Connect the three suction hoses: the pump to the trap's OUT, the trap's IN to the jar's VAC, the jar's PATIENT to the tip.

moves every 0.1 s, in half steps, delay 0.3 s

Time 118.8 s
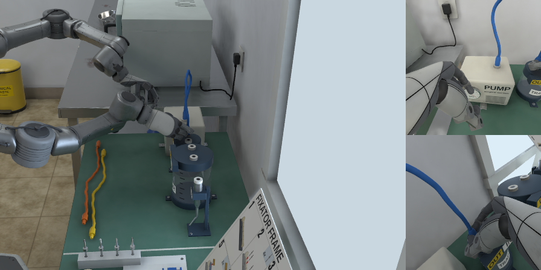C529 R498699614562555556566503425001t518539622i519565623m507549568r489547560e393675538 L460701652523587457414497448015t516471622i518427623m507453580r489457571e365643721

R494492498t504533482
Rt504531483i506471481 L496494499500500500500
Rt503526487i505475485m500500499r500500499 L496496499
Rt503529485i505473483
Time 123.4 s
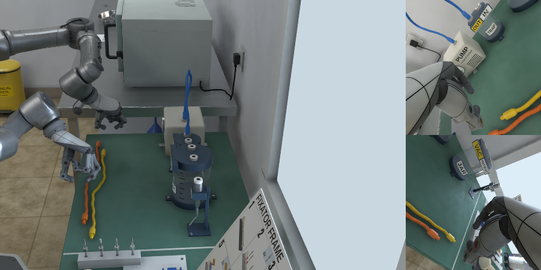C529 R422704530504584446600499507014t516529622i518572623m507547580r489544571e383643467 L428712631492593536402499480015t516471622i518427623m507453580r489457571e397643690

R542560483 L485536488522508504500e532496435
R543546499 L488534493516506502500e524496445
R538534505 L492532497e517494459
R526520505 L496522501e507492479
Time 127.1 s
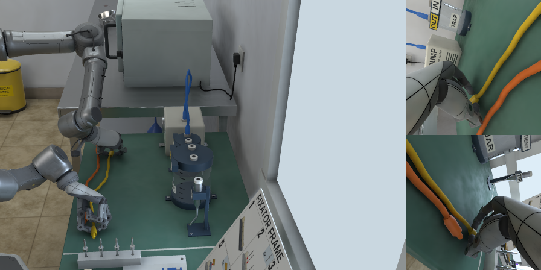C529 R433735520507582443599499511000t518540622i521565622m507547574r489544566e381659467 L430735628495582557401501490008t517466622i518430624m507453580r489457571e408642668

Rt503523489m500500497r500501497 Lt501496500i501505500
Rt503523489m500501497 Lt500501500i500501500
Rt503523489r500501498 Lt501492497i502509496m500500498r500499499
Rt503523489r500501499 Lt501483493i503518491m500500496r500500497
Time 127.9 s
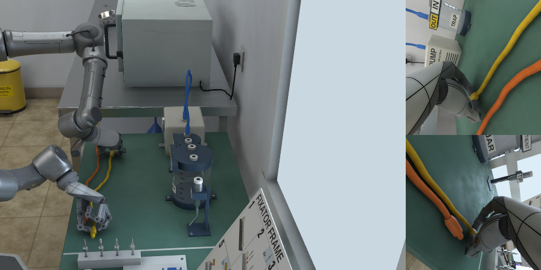C529 R433735520507582443599499511001t518539622i520565622m507548568r489546560e381659467 L430735628495582557401501490000t518460621i518434623m507453577r489457569e408642668

R499486497503500499500t503523489 L497482501497502497500t502478490m500500497r500499497
R501466498510500497500t503523489 L499462502493502489500t502478490m500500497r500499497
R503450499515502493500t503521491i503481491 L500450500486502480500t501483493i503518491m500500497r500499497
R503448499520502490500t503516494i502486494m500501499r500501499e481470470 L503450499482502474500t500489496i502513495m500500497r500499497
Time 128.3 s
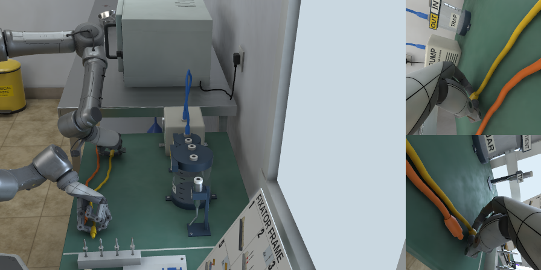C529 R434734520507583444599499511001t518540622i520565622m507548568r489546560e381658466 L430734628495583556400501490000t518460621i518434623m507453573r489456565e407641669

R505450498525502490500t502510496i501491497 L507452498480502472500t500491497i502510496m500500497r500499497
R510452497525502490500 L511454498479500469500t500491497m500499497r500499498
R511454498524502492500 L513456498479500471500t500491497r500498499
R513456498524502492500r500500501 L515458499479498471500t500490496i502511495m500499499
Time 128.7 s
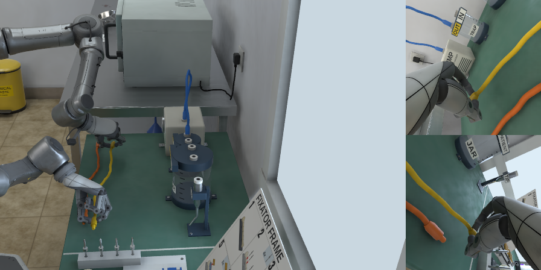C529 R435724520512590457599491509002t518539622i519565623m507549567r489547559e376653459 L432723628512589545402518491000t518460622i518434623m507453569r489455561e405635675

R513456500525504490500 L516460497479498471500t500491497
R515456501525504490500 L518460496477496470500t500489496
R517456500525504490500e478488479 L521462495476494472500t501487495i503514494
R517456500525506490500e481488482 L523464495478494473500t500491496i502510496
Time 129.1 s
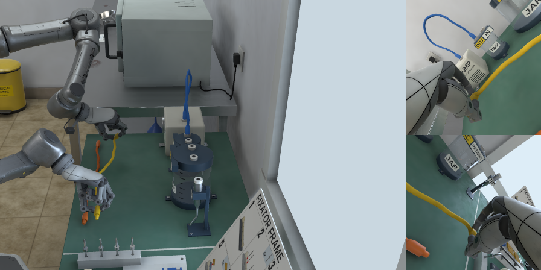C529 R438714521517595474598483505002t518539622i518566623m507549567r489547560e370650453 L436714626531590530408537485001t518460622i518434623m507452567r489453560e402632681

R520458499524506492500e484494486 L525466494478492473500t500491497
R519460500524506492500e483496488 L525466494475492474500t500490496i501511495e498500499
R521458501525508490500e487496489 L528466493475490476500t500491497i501510496e503488491
R522458504525508490500 L529468491475488476500t500491497e509484482
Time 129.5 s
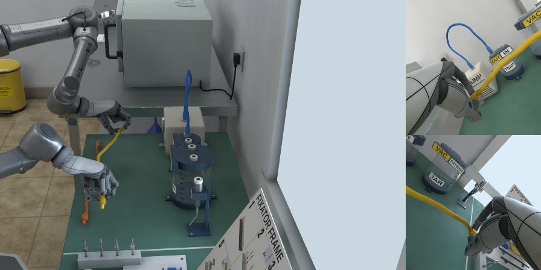C529 R443705522523597491597477497002t518539622i518566623m507549567r489547560e365647448 L442706625549586516419551472001t518460622i519434623m507452567r489453560e400632684

R522462504524508492500 L529472489477486477500t501491497e513490469
R523464506524508494500 L530474487476482479500t500491496e516492461
R525464507524508494500 L531474486478480479500t500491496e518492462
R525464507524508494500 L531474484477480481500t500489496i502511495e517492457
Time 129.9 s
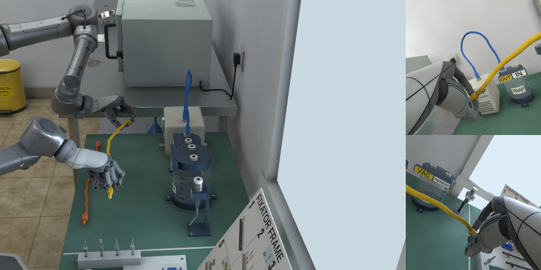C529 R448696523529595508595472486002t518539622i518566623m507549567r489547560e363646446 L450699622563578505432558455001t518460622i518434623m507452567r489453560e401629681

R524468511524508494500 L533478484477480481500t500490497e517494453
R526468511524510494500 L534478482477480481500t500489496e516496455
R529468515524510494500 L535478481476478483500t500490496e516496455
R529470515524510494500 L535480481476476485500t500488495i502513494e516500450
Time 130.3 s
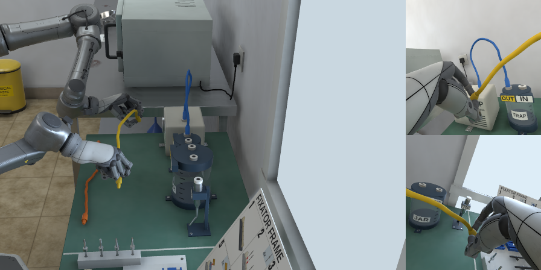C529 R455689525534591523593472475002t518539622i518566623m507549567r489547560e363647446 L458694619573568502449557436001t518460622i518434623m507452567r489453560e405627672

R529472515523512495500 L537482479478476486500t501486494i503515493e515500448
R531474515523512495500 L538482478478476486500t501483493i503517491e513498447
R533474516523510495500 L537484479477476487500t501481492i504519490e511498446
R534478519523510495500t502512495i502489495m500500501 L537484479476476489500t502479490i505521488e509498446
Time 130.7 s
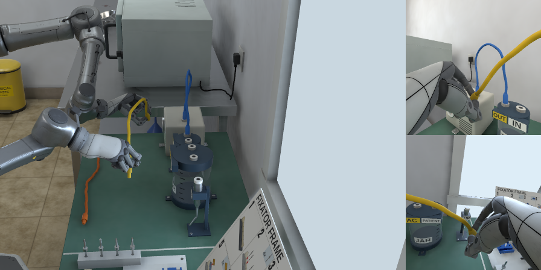C529 R462683528540585536589474463002t518539622i518566623m507549567r489547560e365649448 L467689614580560504468549419001t518460621i518434623m507452567r489453560e408626661

R534478519522512497500t502511496i502491496 L540484478476476489500t502478490i504522487e508498443
R536480519524512498500t502512495i502489495 L540488478476474491500t502477490i503523487e508506443
R536482517524512498500t502511496i502491496 L541490481477474492500t502477489e506506443
R536484519522514497500t502512495i502489495 L541492481477474494500t502477489e505508440
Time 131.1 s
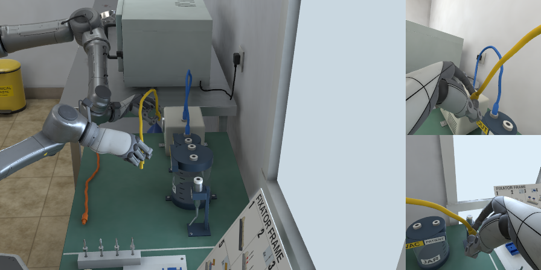C529 R469678532544577545586479453002t518539622i518566623m507549567r489547560e368652451 L475686610584554509486537408001t518460621i518434623m507452567r489453560e410625652

R537488520522514499500t502510496i501491496 L541492481477474494500t502477489e503512439
R540492519522512499500t502512495i501489495 L542496483476474496500t502477489e502516437
R539494516523512500500t502510496i501491496 L543500486478474496500t502477489e498518435
R540498514523512502500t502512495i502489495 L543504488477474498500t502477489
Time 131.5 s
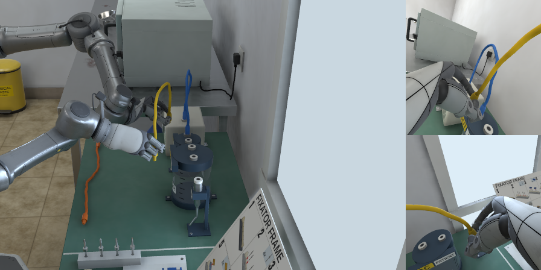C529 R478674536549568554580488442002t518539622i519566623m507549568r489547560e373656457 L484684605584552517508520402001t518460622i518434623m507452567r489453560e411625640

R540502512521512501500 L539512491477474498500t502477489
R540508512517512500500 L536522496481478500500t502477489
R535512510511508500500t502511496i502491496 L525528501489488500500t502477489
R526514509 L514530503t502477489
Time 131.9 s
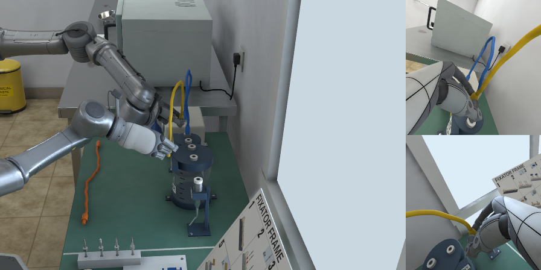C529 R489674540554558561574501433002t518539622i518566623m507549568r489547560e379662466 L496686602580554526531500405001t518460622i518434623m507452567r489453560e411632623

R512508507 L503518503t502477489
L497504503t501482492i504519490
Lt501487495i503514494m500499499r500500499
Lt500490496i501511495
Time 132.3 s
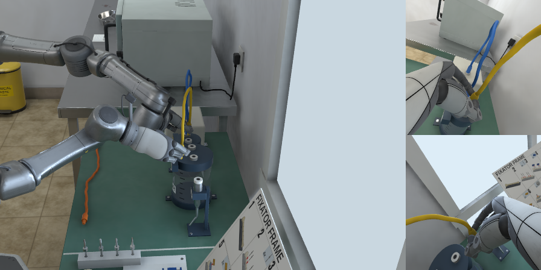C529 R495677541556555562572505431002t518539622i519566623m507549568r489547560e382665471 L500692601578556528536496407001t518460622i518434623m507452567r489453560e410638617

R499498502 Lt500490497
Lt500490497m500500501r500500501
Lt500490496
L496498505t500489496
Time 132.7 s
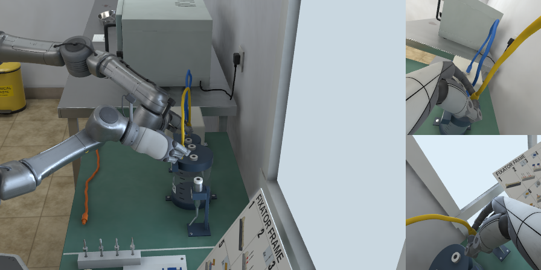C529 R495677541556555562572505431002t518539622i519566623m507549568r489547560e382665471 L500692602579555528536496407002t518460622i518434623m507451566r489453559e410638617

Lt500489496
Lt500489496
Lt500489496
Lt500489496
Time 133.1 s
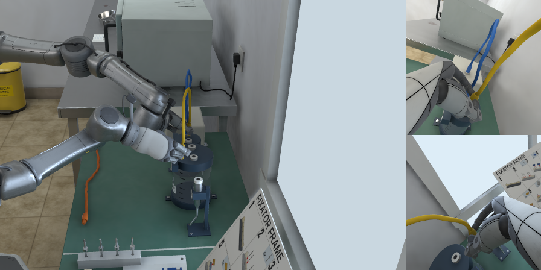C529 R495677541556555562572504431002t518539622i519566623m507549568r489547560e382665471 L500692602579555528536496407001t518460622i518434623m507451567r489453560e410638617

L496502501t500489496
L496506501497500501500t500489496
L496510501t500489496
L496510501497500501500t500489496
R497498501 L496510501t500489496
L497508503t500489496
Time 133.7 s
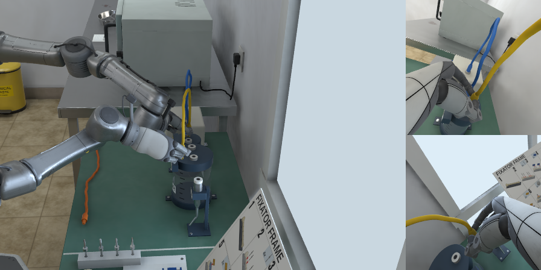C529 R495677541556555562572504431002t518539622i519566623m507549568r489547560e382665471 L500693602578556527536495407001t518460622i518434623m507451567r489453560e410639617

L497506503t500489496
L497506503t500489496
L497506503t500489496
L497504503t500489496
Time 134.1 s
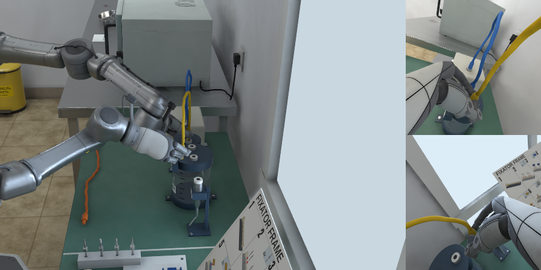C529 R495677541556555562572504431002t518539622i519566623m507549568r489547560e382665471 L500696601578557527536495407001t518460622i518434623m507451567r489453560e410641617

L499506504t501487495i503513494
Lt501484494i503516493
Lt501482492i503518491
L497502503t501480491i503520489
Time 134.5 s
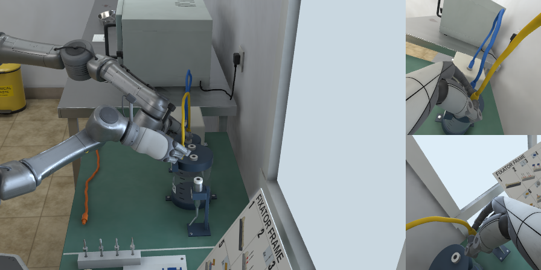C529 R495677541556555562572504431002t518539622i519566623m507549568r489547560e382665471 L500697601578556527536495407001t518460622i518434623m507451567r489453560e410641616

Lt502478490i505522488
Lt502476489i505523487
Lt502477489
Lt502476489
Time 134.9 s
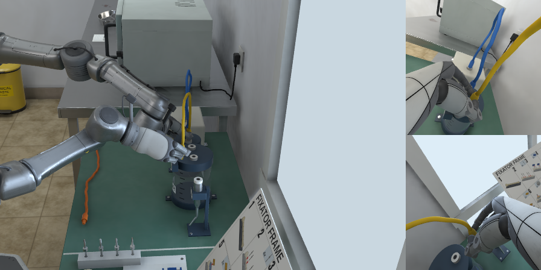C529 R495677541556555562572504431002t518539622i519566623m507549568r489547560e382665471 L500697601578556527536495407001t518460622i519434623m507451567r489453560e410642616

Lt502476489
L496506501t503469484i506528481
L497514501t504468482i507530479
L497522501t504468482
L497524501t504468482
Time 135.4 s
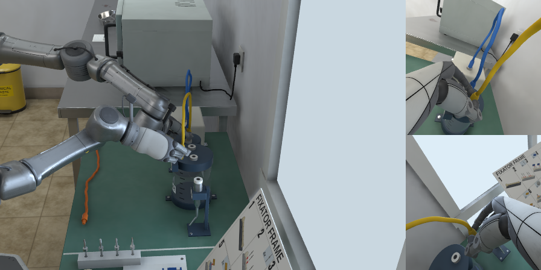C529 R495677541556555562572504431002t518539622i519566623m507549568r489547560e382665471 L500697602578556527536495407001t518460622i518434623m507451567r489453560e410642616

L497524501t503468482
L499526504t504468483
L499528504t504468483
Lt504468483
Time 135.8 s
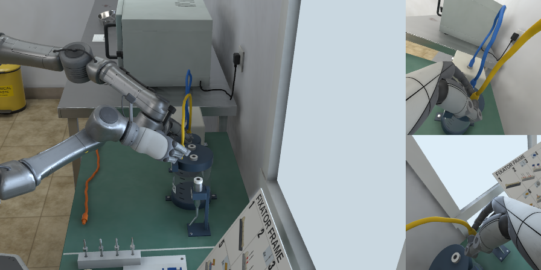C529 R495676541556555562572504431002t518539622i519566623m507549568r489547560e382665471 L500699601578556527536495407001t518460621i519434623m507451567r489453560e409644615

L497514501t504468483
L496506501t504468483
L496498501t504468483
L494494500t504468483
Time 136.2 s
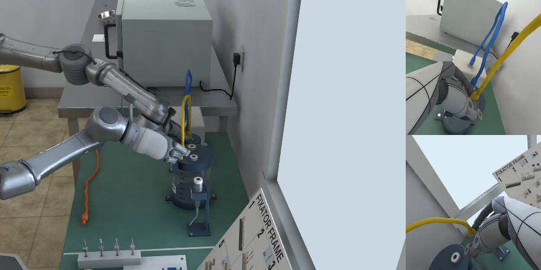C529 R495677541556555562572504431002t518539622i519566623m507549568r489547560e382666471 L500700602578556527536495407001t518460621i519434623m507451567r489453560e409644615

L494492500t504468483
Lt504468482
Lt504468482
Lt504468482
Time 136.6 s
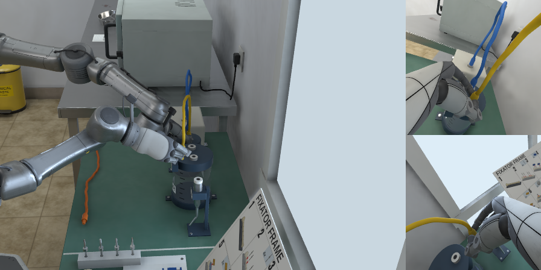C529 R495677541556555562572505431002t518539622i519566623m507549568r489547560e382665471 L500700602578557527536495407001t518460622i519434623m507451567r489453560e410643616

Lt504468482
L496496501t502481492i503519490
Rt504511496 L496498501t500498499i500502499
Rt504511496 L496500501t500501500i501500500
Rt504511496 Li501499500
